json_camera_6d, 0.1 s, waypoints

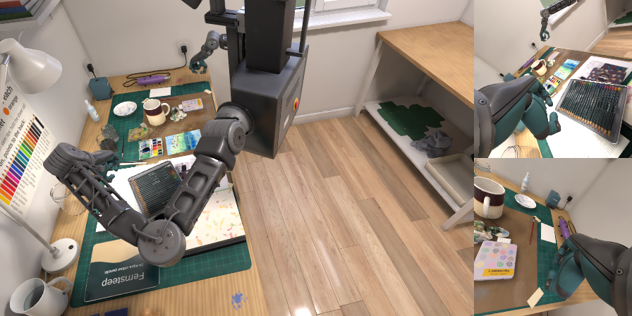R -218 -485 1504, 5 67 74, -96 -17 23, 6, tips 18 32 106, 18 62 108, 6 43 74, -10 40 66. L -423 58 904, 6 67 74, -8 74 -66, 6, tips 18 -32 107, 18 -63 108, 6 -44 74, -10 -40 66. Base. Camera 1678, -5 -67 -75
{"right": {"position": [-0.218, -0.485, 1.504], "rotation": [-0.281, 0.722, -0.632, -0.958, -0.175, 0.226], "gripper": 0.006, "thumb": [0.018, 0.032, 0.106], "index": [0.018, 0.062, 0.108], "middle": [0.006, 0.043, 0.074], "ring": [-0.010, 0.040, 0.066]}, "left": {"position": [-0.423, 0.058, 0.904], "rotation": [0.996, 0.020, -0.092, -0.076, 0.745, -0.663], "gripper": 0.006, "thumb": [0.018, -0.032, 0.107], "index": [0.018, -0.063, 0.108], "middle": [0.006, -0.044, 0.074], "ring": [-0.010, -0.040, 0.066]}, "base": [0.000, 0.000, 0.000]}

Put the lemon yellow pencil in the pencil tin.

{"right": {"position": [-0.235, -0.491, 1.538], "rotation": [-0.498, 0.661, -0.562, -0.866, -0.340, 0.367], "gripper": 0.006, "thumb": [0.018, 0.032, 0.106], "index": [0.018, 0.062, 0.108], "middle": [0.006, 0.043, 0.073], "ring": [-0.010, 0.040, 0.066]}, "left": {"position": [-0.423, 0.058, 0.904], "rotation": [0.996, 0.019, -0.087, -0.072, 0.748, -0.659], "gripper": 0.007, "thumb": [0.018, -0.032, 0.107], "index": [0.018, -0.062, 0.108], "middle": [0.006, -0.044, 0.074], "ring": [-0.010, -0.040, 0.066]}, "base": [0.000, 0.000, 0.000]}
